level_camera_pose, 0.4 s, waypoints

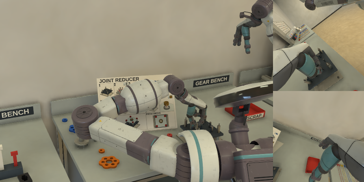R 550 501 1776, 0 100 0, -14 0 99, 119, tips 21 -13 152, 30 130 154, 6 130 155. L 315 844 1578, 6 100 2, -95 7 -32, 0, tips 22 -45 152, 24 -74 154, 9 -55 81. Base. Camera 959, 1 39 92, 100 -2 0
R637625694500600500486500599119t500500500i500500500m500500500 L579711644506600502405507468000t500500500i500500500m500500500 B500500500

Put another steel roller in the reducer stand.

R638625694 L579712644506600502405507468000t501496499i501504499
